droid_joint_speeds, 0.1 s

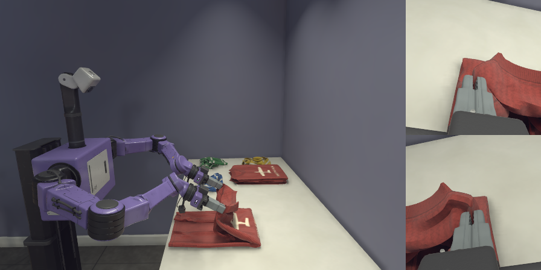R joints 84 38 87 109 -133 -84 108, 634 -99 958, 87 0 -50, 0 -100 0, 4. L joints 86 43 86 111 -133 -80 107, 634 125 958, 87 -1 -50, -1 -100 0, 4. Torso joints 704. Base. Camera 600 -1053 1456, -3 98 -21, 100 2 -3

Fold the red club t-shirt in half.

[-0.18, 0.12, -0.12, 0.40, -0.02, -0.29, 0.34, 0.98, -0.27, 0.16, -0.05, 0.42, -0.10, -0.28, 0.27, 0.97, -0.002, 0.000, 0.000, 0.00]
